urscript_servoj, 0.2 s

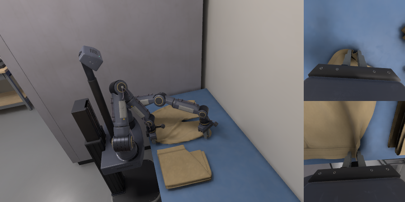R joints -81 56 -52 136 59 30 -18, 256 -56 15, 0 0 -100, 0 -100 0, 17. L joints -25 87 5 24 -18 70 -30, 648 -123 18, 9 -15 -98, -87 -49 -1, 18. Torso joints 484. Base. Camera 234 -966 1049, 5 81 -58, 98 -17 -14
servoj([-1.4117, 0.9732, -0.9091, 2.3824, 1.0228, 0.5251, -0.3167]) # right
rq_move(215) # right
servoj([-0.4343, 1.5267, 0.0834, 0.4109, -0.3213, 1.2179, -0.5221]) # left
rq_move(213) # left
set_torso([0.484])
set_base([0.000, 0.000, 0.0000])

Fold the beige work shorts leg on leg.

servoj([-1.4116, 0.9836, -0.8994, 2.3734, 1.0261, 0.5293, -0.3074]) # right
rq_move(229) # right
servoj([-0.4279, 1.5489, 0.0850, 0.3711, -0.3197, 1.2362, -0.5348]) # left
rq_move(229) # left
set_base([0.000, 0.000, -0.0003])
